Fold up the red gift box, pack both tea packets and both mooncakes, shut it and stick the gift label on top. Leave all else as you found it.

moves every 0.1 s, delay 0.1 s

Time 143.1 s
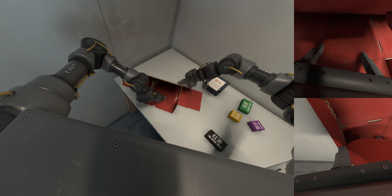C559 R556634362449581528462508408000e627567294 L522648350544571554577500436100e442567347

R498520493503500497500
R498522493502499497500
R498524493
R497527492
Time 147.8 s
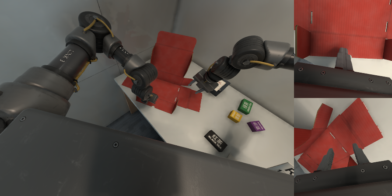C559 R569621341485596524567528431059e629540293 L505639331520593530587497451000e452546347

R475504509506473491526 L488498489491496506500
R476504510506473492500 L487499490491496505500
R475505510507473492500 L485499491491496505500
R476504510507473492500 L483498491491496505500
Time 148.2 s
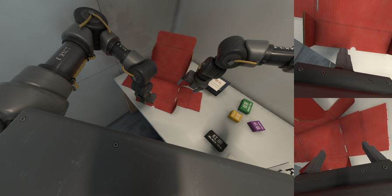C559 R559623344487596527590523463100e620539300 L500638326511598519590498456000e450543347

R476504509507473492500 L481498493492496505500
R476504510507474492500 L480499495493496505500
R475506511507474492500e475498514 L479501500494497504500
R474510513506474491500e474501514 L479502503496498503500
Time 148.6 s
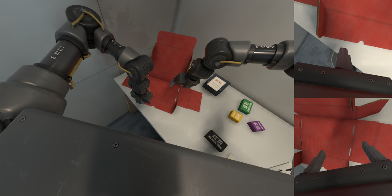C559 R551624347487594530599515497100e612539306 L494637324505599509592499461000e445542348

R475520517506476492500e474511514 L478502507
R476531521505479494500e474522514 L479503508499499501500
R483540524503487496500 L481503509
R489544525 L483503509
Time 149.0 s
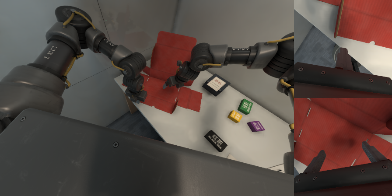C559 R539632355486593534594501535100e602543311 L485638326501600504593500463000e436543348

R494536519501499500500 L487502507
R496524511 L491501505
R499514505 L497500503
R500510501 L500500503
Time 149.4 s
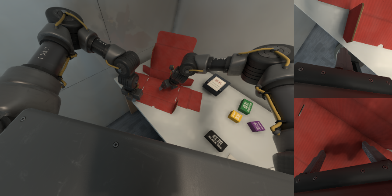C559 R536646362486593534592499540100e595554314 L479639328501600504593501463000e429543347

R500508500 L502500503
R500510500 L502500503
R501513500 L502500504
R501516500 L501501506
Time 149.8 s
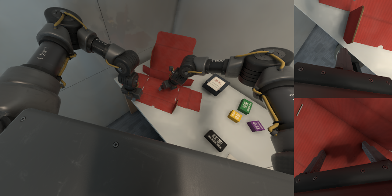C559 R535648363485593535592500540099e594556314 L479639330501600504593501463000e428544348

R501517500 L503501510
L505500514
L505496514
L504492512
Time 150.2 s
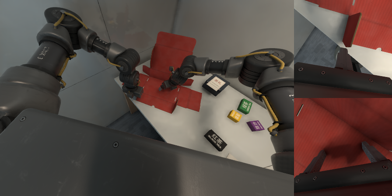C559 R536649364485592536592500540099e595556315 L480639333501600504593501464000e429544349

L504489513
L506487517
L509485523500500499500e503484498
L512485529501500499500
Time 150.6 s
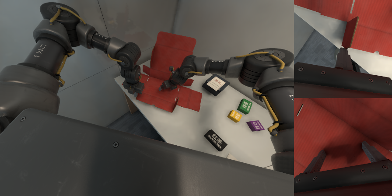C559 R536648364485592536592500540099e595556315 L482635337501600504593501463000e428540349

L514490534
L515494538
L514501538
L513507536501500500500
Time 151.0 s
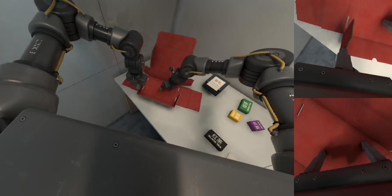C559 R536648364485592536592500540099e595556315 L487628348501600504593500463000e431535349

L510511530
L508512524
L505511517
L504510513
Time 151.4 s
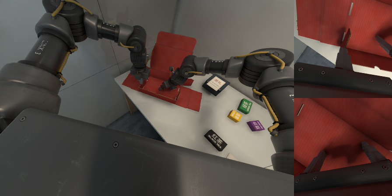C559 R536648364485592536592500540099e595556315 L491630359501600505593501463000e435536349

L503508511
L502508509
L502509508
L501509506
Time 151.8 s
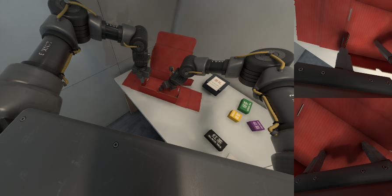C559 R536648364485592536592500540099e595556315 L492631363501600505593501463000e437538349

L501510505
L501512505
hold
hold
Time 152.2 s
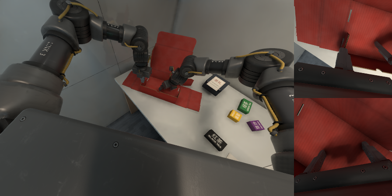C559 R536648365485592536592500540099e595556315 L492631364501600505593501463000e438538350

R497495493
R494474485498501499460
R494454482499504500460e505463500 L500512504501500499500e500506500
R500450480498508502460e508461499 Le500505500
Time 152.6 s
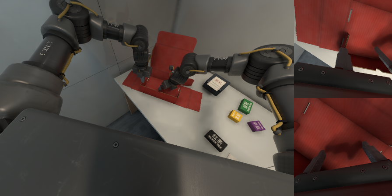C559 R534641359485593535592500539095e595553314 L492631363501600504593501463000e438537348

R509463481496516504460
R519478483494524506460
R524490485492528508460
R525493487493528508460
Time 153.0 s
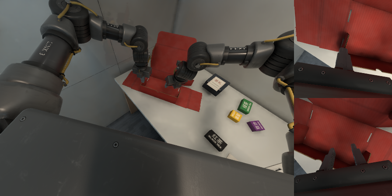C559 R537629352487593534598506520044e601542313 L493631363502600505593500463000e438537349

R524495487493527508470
R523495487493527508500
R524495487493527508500
R524496488493528508500
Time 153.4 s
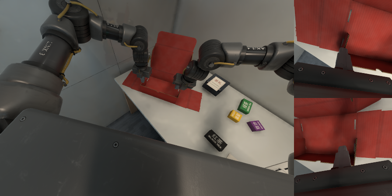C559 R548625345489595529595519476000e610542309 L493631363502600505593500463000e438537349

R524496488493527508500e521494486
R524496487493527508500e521494485
R523495488493527507500e523496484
R523495488493528508500
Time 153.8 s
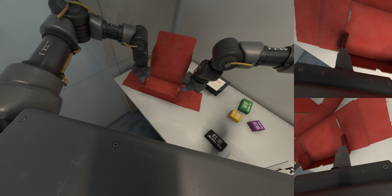C559 R558622339488596525577525441000e619540303 L493631363502600505593500463000e438537349

R522496494494527508500
R520497502494527509500
R516499521495526510500
R513502540496526512500
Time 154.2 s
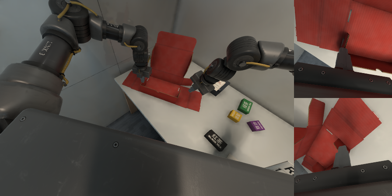C559 R566620337486596522545526415000e627540296 L492631363501600505593500463000e438537349

R510504554498525513500
R509505560499525513500
R508505562500525512500e488511512
R509505564500525512500e483510515
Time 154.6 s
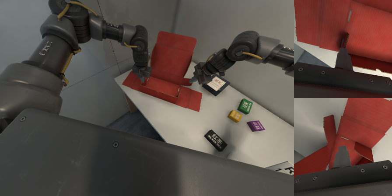C559 R570621358477594526508528404000e627545296 L492631363501600505593500463000e438537349

R508504563500525513500
R508508560500524512500
R507523549500519510500
R505540534500513506500
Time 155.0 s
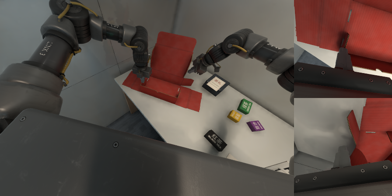C559 R573623378472590532475526407000e620551303 L492632363501600505593500463000e438538349

R506553515499507503500
R508554499498502501500
R514537482496500499500
R518517470493500499500
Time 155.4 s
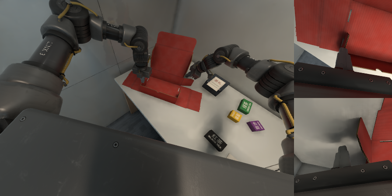C559 R576640386470589534462522410000e613562305 L493632363502600505593500463000e438538348

R514503462493501499500e528495482
R504502458494500500500e530497477
R492503459500499502500e533504472
R483503464506499504500e532511469
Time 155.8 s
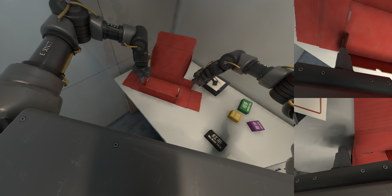C559 R580644369471592527462515409000e623563299 L493632363502600505593500463000e438537349

R475502473508499506500
R471501482507498506500
R468502492505498506500
R469502501504498507500
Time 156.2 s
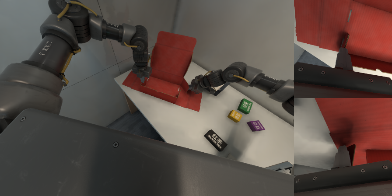C559 R570644358464586536462522410000e633567288 L492631363501600505593501463000e437537349

R473502508501498509500
R480502512499498511500
R489502510498498508500
R496502506
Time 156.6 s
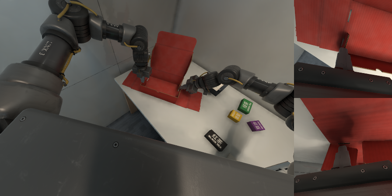C559 R561644360453581536462518409000e631572289 L492631363501600505593500463000e438537349

hold
hold
R495502508498500506500
R491502515496500511500
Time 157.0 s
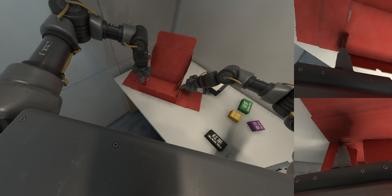C559 R560644360451580535462517409000e630572289 L492631363501600505593500463000e438537349

R490502519494500511500
R493501520493500508500
R496501517494500505500
R499501513497500503500
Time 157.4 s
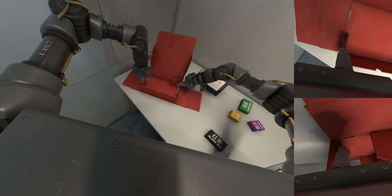C559 R556644367440575528461504408000e625574293 L492631363501600505593500463000e437537348

R500501509
R501501506499500501500
hold
R500502502500500500500
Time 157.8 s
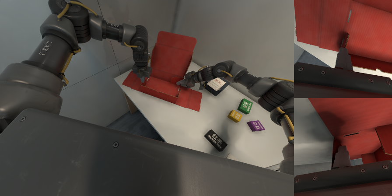C559 R556643369439574526462501408000e622574296 L492631363502600505593500463000e438537349

R500502497501500499500
R501502492502500497500
R504503487505501494500
R507503484507501491500e519497483
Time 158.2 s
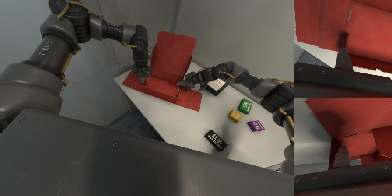C559 R557643367441576528462504408000e624574295 L493631363502600505593500463000e438537349

R510502483507501488500e518493485
R512501485506501487500e514490490
R515502488503501488500
R517502490501500489500
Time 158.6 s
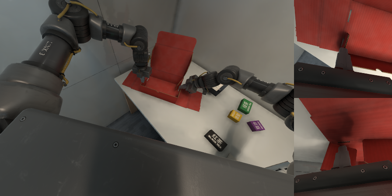C559 R560644360452580536462518409000e631572289 L492631363502600505593500463000e437537349

R517501488500494487500
R514501482500486484500
R512500479500481482500
R512500478500480482500
